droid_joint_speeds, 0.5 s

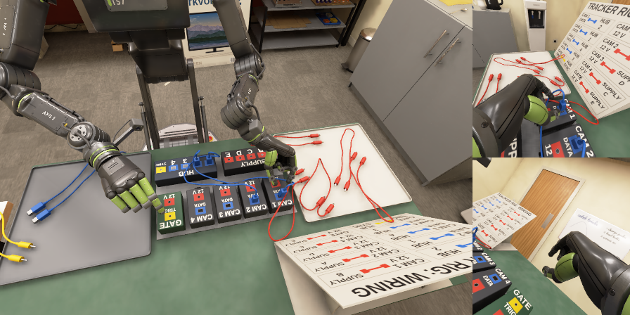R joints 46 24 -63 82 -21 -14 75, 639 8 165, 60 44 -67, 57 35 74, 13, tips 15 27 124, 15 67 125, 6 44 74, -10 40 66, -21 39 60. L joints 25 20 -23 91 -22 -86 122, 590 325 90, 65 1 -76, 1 -100 -1, 13, tips 15 -26 124, 15 -66 125, 6 -43 74, -10 -40 66, -21 -39 60. Torso joints 432. Base. Camera 846 115 625, -54 15 -82, 20 98 5

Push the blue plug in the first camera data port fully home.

[0.00, 0.00, 0.00, 0.00, 0.00, 0.00, 0.00, 0.86, 0.000, 0.000, 0.000, 0.000, 0.000, 0.000, 0.000, 0.000, 0.000, 0.000, 0.000, 0.000, 0.000, 0.000, 0.000, 0.10, -0.06, -0.01, -0.24, -0.02, 0.13, 0.03, 0.86, 0.000, 0.000, 0.000, -0.002, -0.002, 0.000, 0.000, 0.000, 0.000, 0.000, 0.000, 0.000, 0.000, 0.000, 0.000, 0.000, 0.000, 0.000, 0.000]
